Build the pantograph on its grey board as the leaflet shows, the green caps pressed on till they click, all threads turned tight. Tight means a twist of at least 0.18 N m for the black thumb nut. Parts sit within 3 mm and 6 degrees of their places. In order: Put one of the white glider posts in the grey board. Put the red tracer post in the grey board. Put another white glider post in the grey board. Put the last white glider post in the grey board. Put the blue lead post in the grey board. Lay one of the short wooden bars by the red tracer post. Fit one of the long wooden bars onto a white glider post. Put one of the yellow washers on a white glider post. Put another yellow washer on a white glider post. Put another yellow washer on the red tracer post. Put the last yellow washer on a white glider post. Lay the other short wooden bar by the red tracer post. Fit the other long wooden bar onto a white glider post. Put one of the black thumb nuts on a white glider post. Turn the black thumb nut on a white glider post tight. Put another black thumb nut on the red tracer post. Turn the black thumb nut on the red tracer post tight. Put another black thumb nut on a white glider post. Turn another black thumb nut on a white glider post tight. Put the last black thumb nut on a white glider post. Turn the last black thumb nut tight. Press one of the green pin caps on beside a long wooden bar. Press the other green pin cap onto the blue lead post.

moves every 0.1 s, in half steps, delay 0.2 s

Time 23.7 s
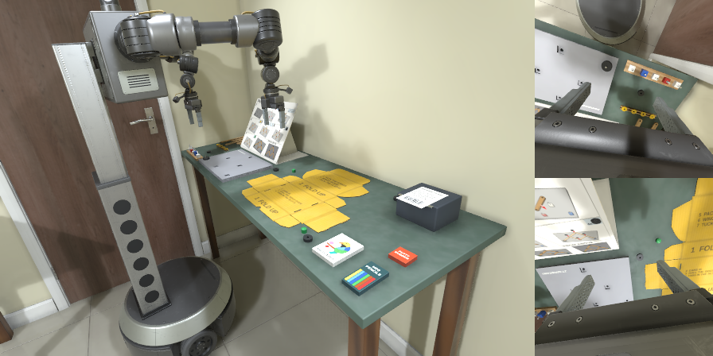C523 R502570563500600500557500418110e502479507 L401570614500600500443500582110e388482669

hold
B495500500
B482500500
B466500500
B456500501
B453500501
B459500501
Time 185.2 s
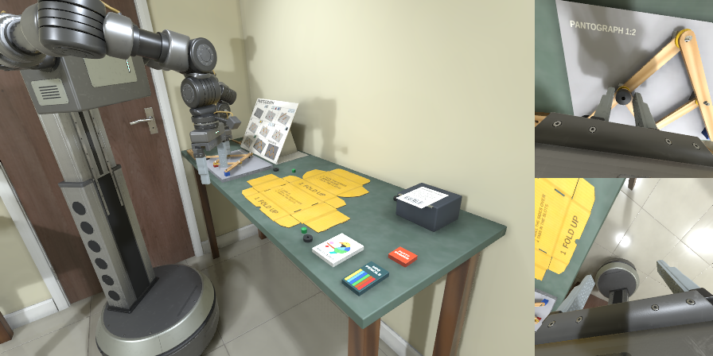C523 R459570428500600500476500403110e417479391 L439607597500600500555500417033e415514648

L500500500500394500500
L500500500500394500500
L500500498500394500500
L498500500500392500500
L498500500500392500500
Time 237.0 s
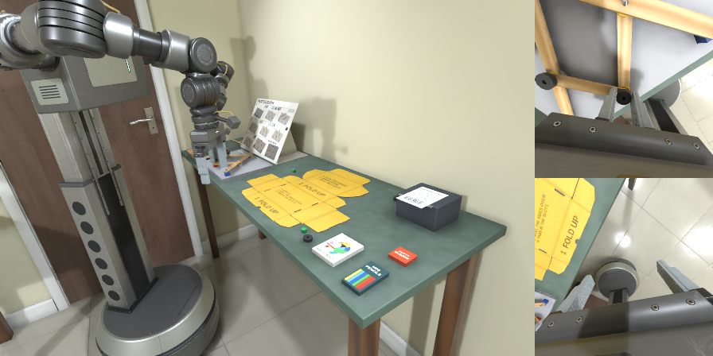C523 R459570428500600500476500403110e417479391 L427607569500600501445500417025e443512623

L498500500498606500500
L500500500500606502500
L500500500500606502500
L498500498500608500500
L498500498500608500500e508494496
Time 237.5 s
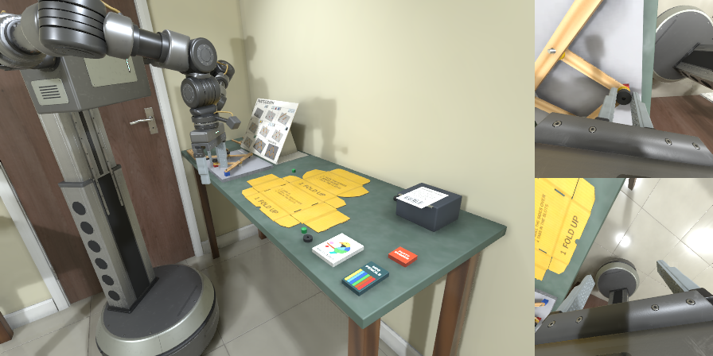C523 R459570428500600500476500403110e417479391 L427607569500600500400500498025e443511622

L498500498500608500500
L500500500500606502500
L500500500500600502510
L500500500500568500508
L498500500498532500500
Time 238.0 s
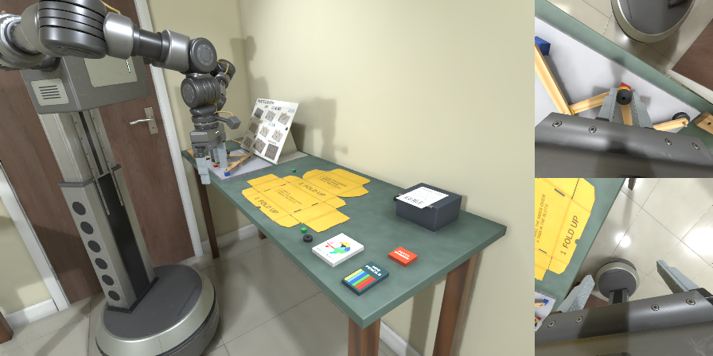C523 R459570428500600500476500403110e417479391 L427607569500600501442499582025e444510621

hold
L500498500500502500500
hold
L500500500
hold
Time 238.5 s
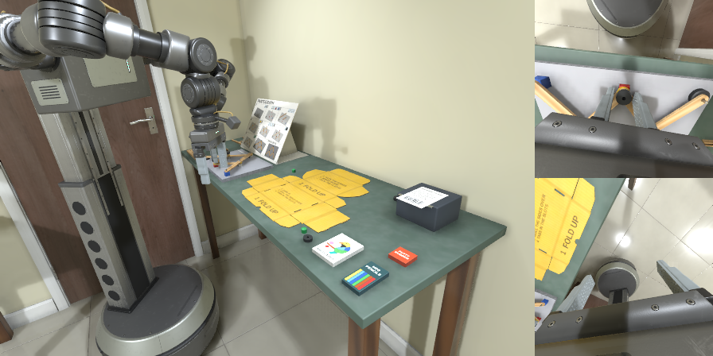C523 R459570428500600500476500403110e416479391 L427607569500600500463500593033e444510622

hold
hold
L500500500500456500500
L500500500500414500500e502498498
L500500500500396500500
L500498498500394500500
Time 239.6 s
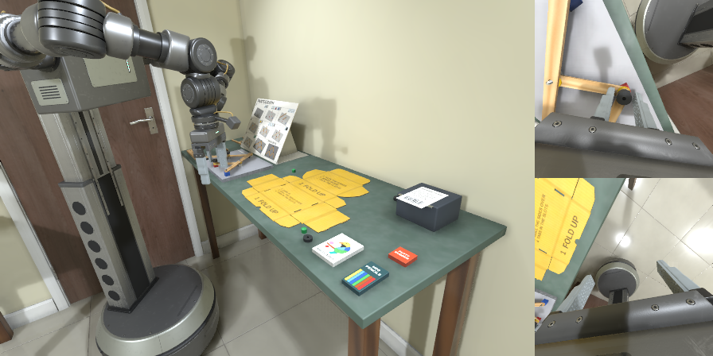C523 R459570428500600500476500403110e417479391 L427607569500600500400500501033e443512622

L500500500500394500500
L500500500500392500500
L500500500500394500500
L500500500500392500500e500500500
L500500500500394500500
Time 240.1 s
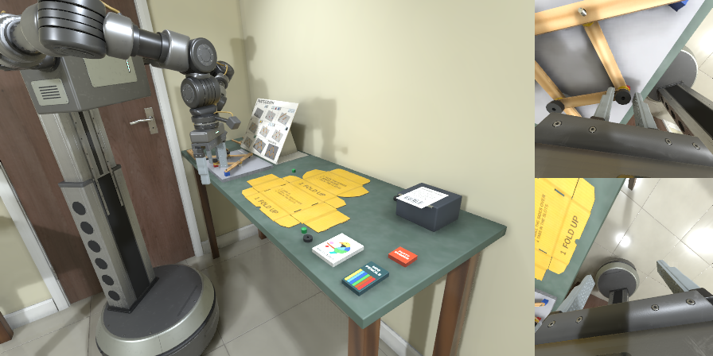C523 R459570428500600500476500403110e417479391 L427607569499600500443499418033e442513624

L500498500500396500500
L500498500500394500500
L500500500500394500500
L498500500502394500500
L500500500502392500500e502502496
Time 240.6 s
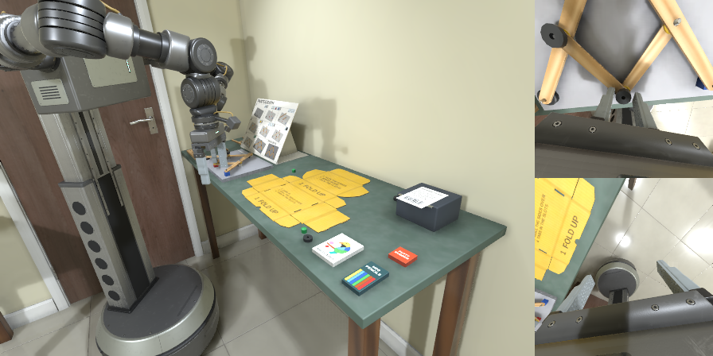C523 R459570428500600500476500403110e417479391 L427607569500600499536499407033e441514625

L500500498500394500500
L500500500500394500500
L500500500500392500500
L500500500500394500500
L500500500500394500500e500500500
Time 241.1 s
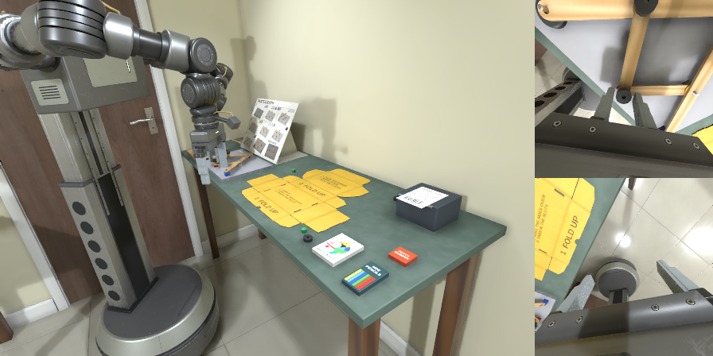C523 R459570428500600500476500403110e416479391 L427607569500600500598500478033e440515625

L500500500500394500500
L500500500500394500500
L500500500500394500500
L500500500500400500467
L498500500500434500500e502500498
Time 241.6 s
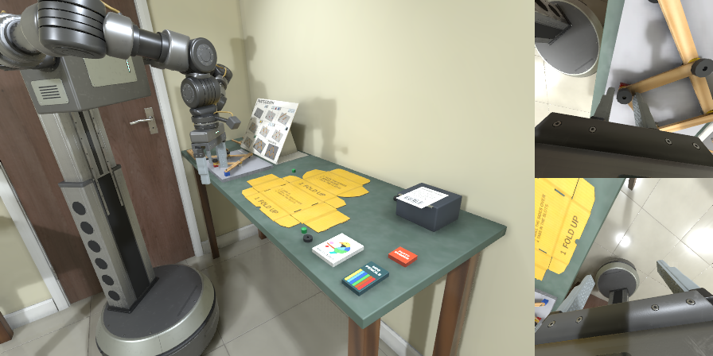C523 R459570428500600500476500403110e417479391 L427607569500600500573500568033e439516625

L498500500500468500500
hold
hold
hold
hold
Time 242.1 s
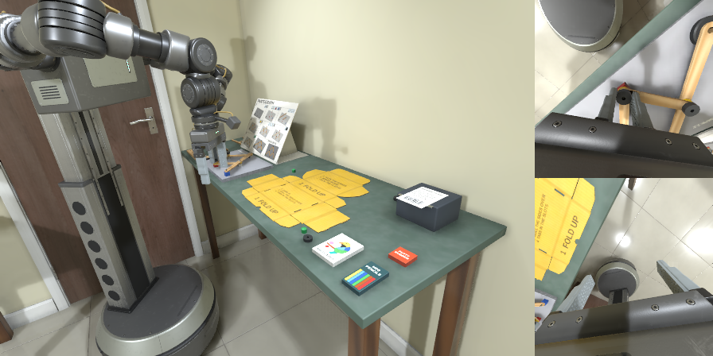C523 R459570428500600500476500403110e417479391 L427607569500600500539500592025e439516625

hold
L500500500500544500500
L500500500500590500500
L500500500500608500500
L500500500500608500500
L500500500500610500500e506492496
L500500498500606500500
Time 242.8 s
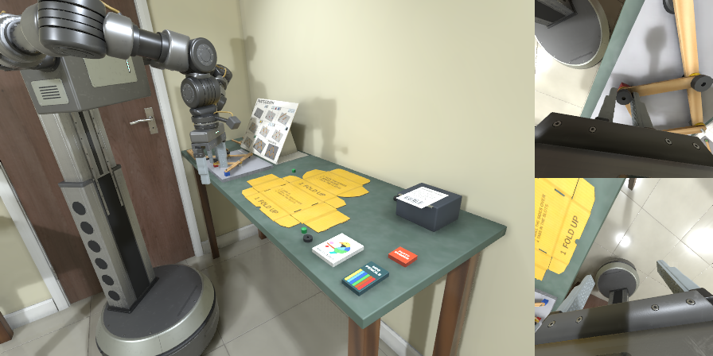C523 R459570428500600500476500403110e417479391 L427607569500600500585500553025e439516625

L500500498500580500500
L500500498500554500500
L500500498500540498500
L500500498500538498500
L500500498500536500500
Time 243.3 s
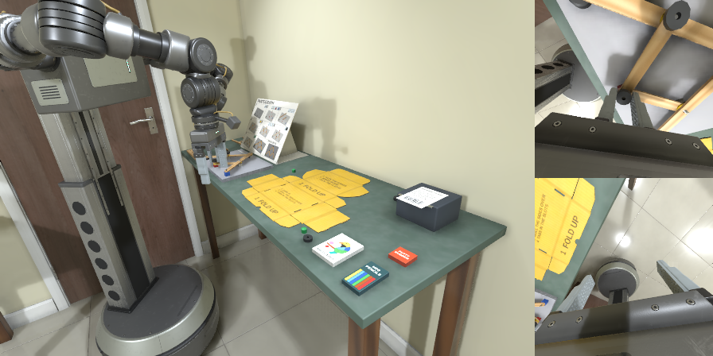C523 R459570428500600500476500403110e417479391 L427607569500600500598500482025e440515624

L500500498498540500500
L500500498498566500500
L500500498500592500500e506494498
L500500498500608500500
L500500498498606500500
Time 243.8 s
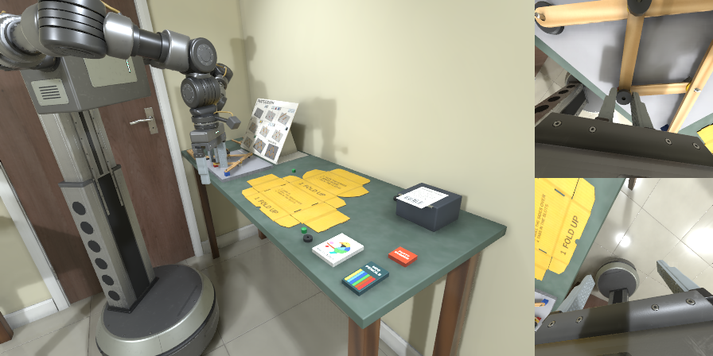C523 R459570428500600500476500403110e417479391 L427607569500600500579500439025e441514624

L500500498498580500500
L500498498498552498500
L500498498498538498500
L500500498498536500500e502494500
L498500498500536500500
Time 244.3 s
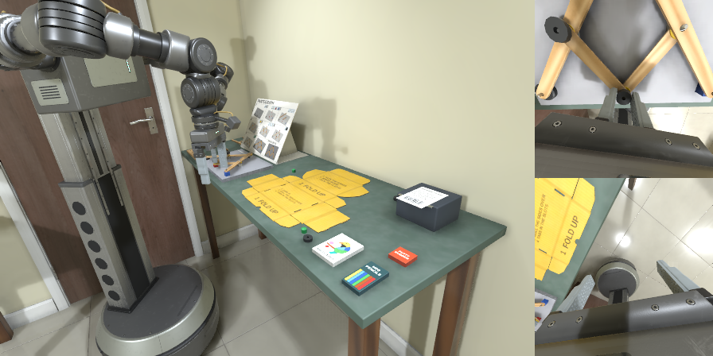C523 R459570428500600500476500403110e417479391 L427607569500600500518500402025e441514624

L498500498500536500500
L498498498498536500500
L500498498498536500500
L498500498498536500500
L498500498498536500500
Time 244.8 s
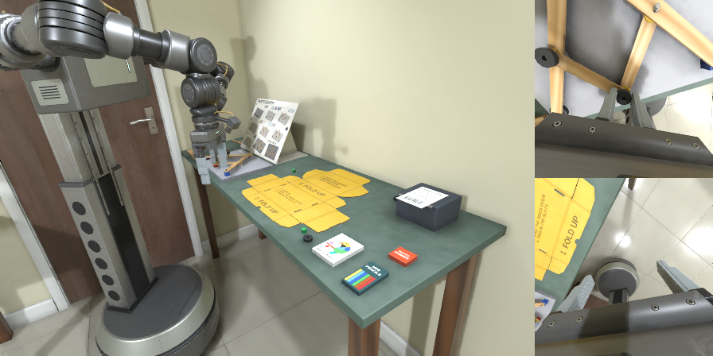C523 R459570428500600500476500403110e417479391 L427607569500600500485500401025e442513623

L498500498498536500500
L498500498498536500500
L498500498498530500500
L498500498498524500500
L498500500498522500500
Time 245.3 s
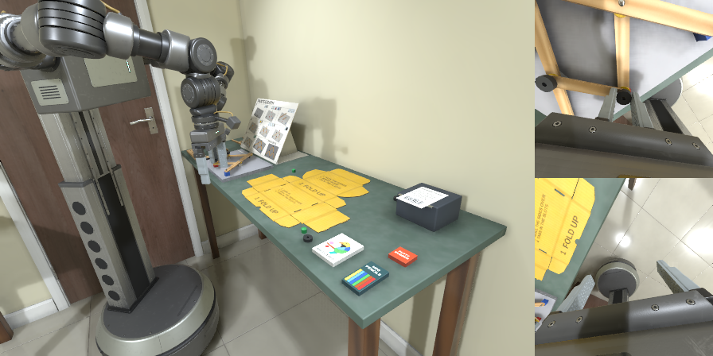C523 R459570428500600500476500403110e417479391 L427607569500600500454500411025e442513623

L498498500500522502500
L498498500500520502500
L498500500500520500500
L498500500500520500500
L500500500500496500500
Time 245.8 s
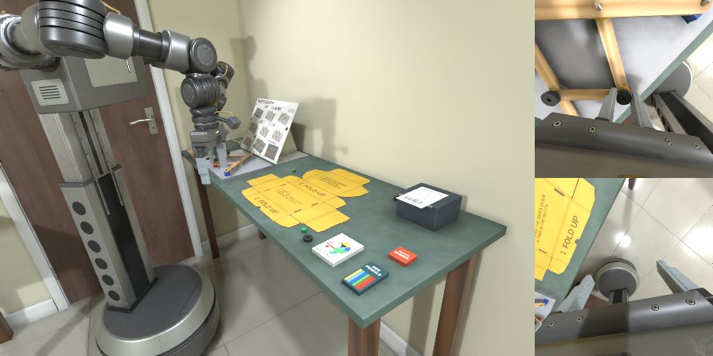C523 R459570428500600500476500403110e416479391 L427607569500600500437500422025e442513623

hold
hold
hold
hold
L498498500500524500500
L498498500500550500500
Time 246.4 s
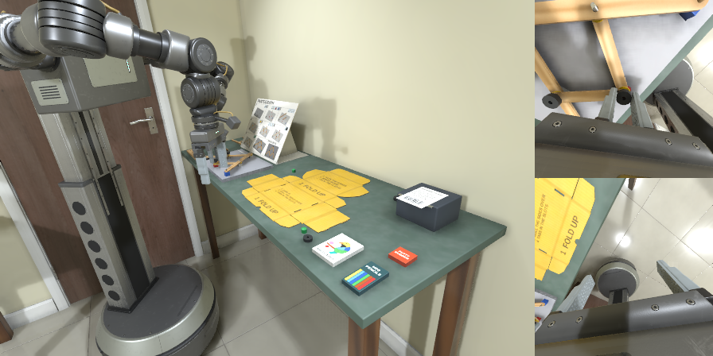C523 R459570428500600500476500403110e416479391 L427607569500600500437500422025e442513623

L500500500500562500500
L500500500500558500500
L500498500500536500500
L500498500500514500500
hold
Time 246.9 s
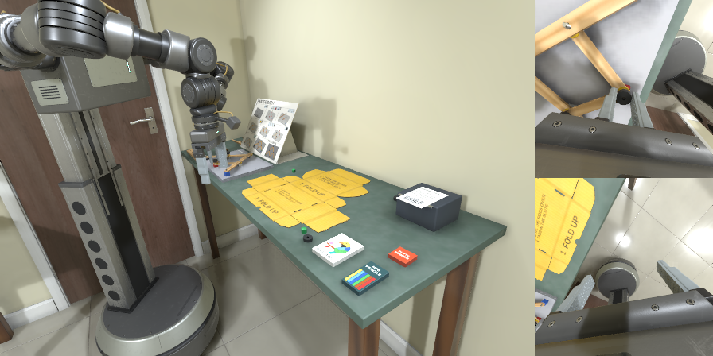C523 R459570428500600500476500403110e417479391 L427607569500600500411500455025e442513623

hold
L500500500500502500511
hold
hold
hold
hold
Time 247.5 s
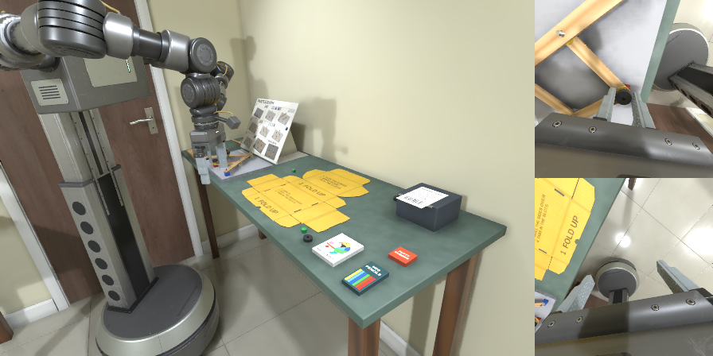C523 R459570428500600500476500403110e417479391 L427607569500600500410500457036e442513623

hold
L498492500
L498480500
L500468500
L500460500
L500462500
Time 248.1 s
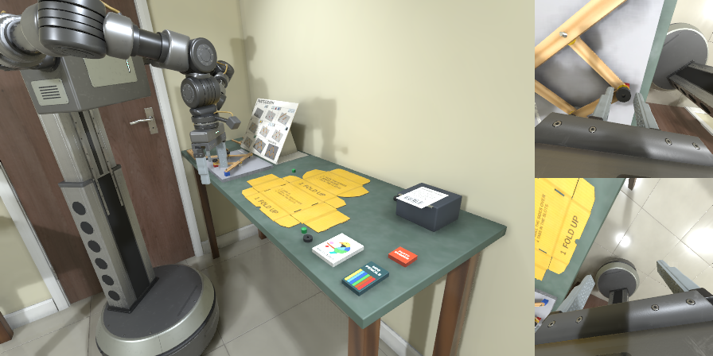C523 R459570428500600500476500403110e417479391 L427604569500600500409500458036e443511624

L500472500
L500482500
hold
hold
hold
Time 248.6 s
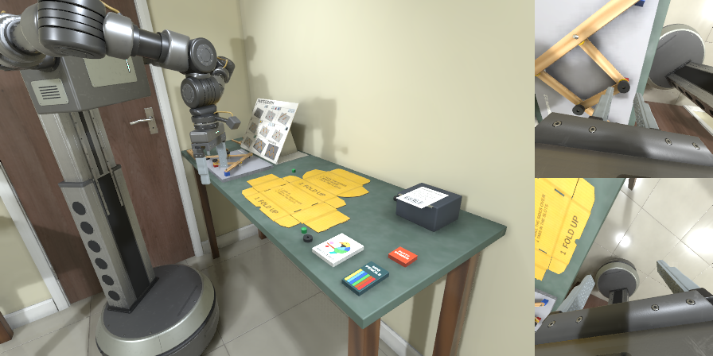C523 R459570428500600500476500403110e417479391 L427597569500600500410500457036e444507623

B500500498
B500500493
B500500486
B500500478
B500500470
R498500496 B500500463
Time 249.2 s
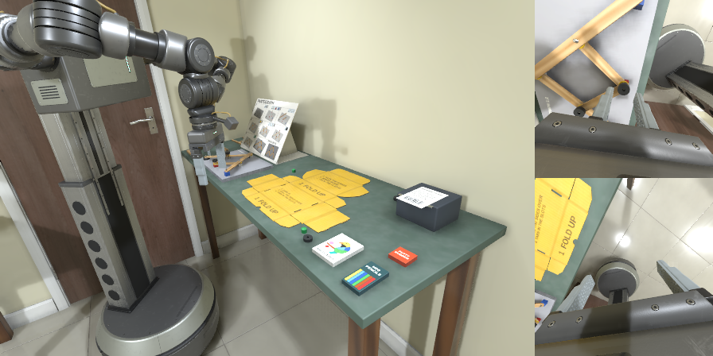C523 R456570425500600500473500404110e412479388 L429597567500600500408500460036e449507619

L500498498 B500500456
B500500450
L500500498 B500500445
L500500498 B500500440
R498500498 B500500434
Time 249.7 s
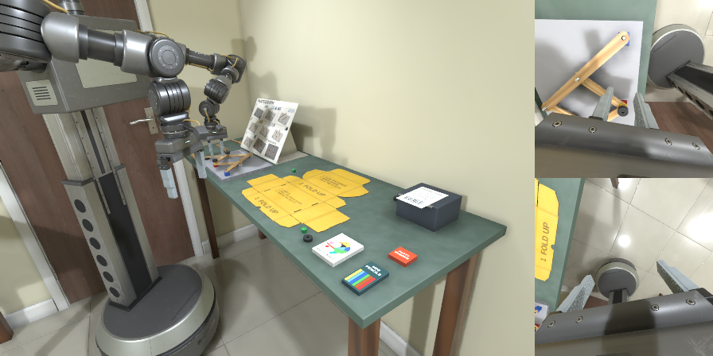C523 R440570407500600500458500409110e389479377 L436597551500600500403500475036e465507598

B500500429
B500500425
B500500423
B500500420
B500500418
